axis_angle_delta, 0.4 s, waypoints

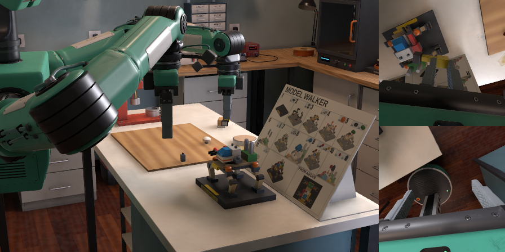R 397 -299 1110, 0 0 -100, -14 -99 0, 110. L 650 108 1009, 0 0 -100, 37 93 0, 21. Base. Camera 215 -1369 1425, 20 94 -28, 98 -21 -1

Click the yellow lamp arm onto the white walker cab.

right position: 0.0 0.0 0.0
left position: -0.2 -5.5 -0.2; rotation: -0.01 0.00 -1.00 25.6; gripper: 0.0
base: 0.0 0.0 0.0
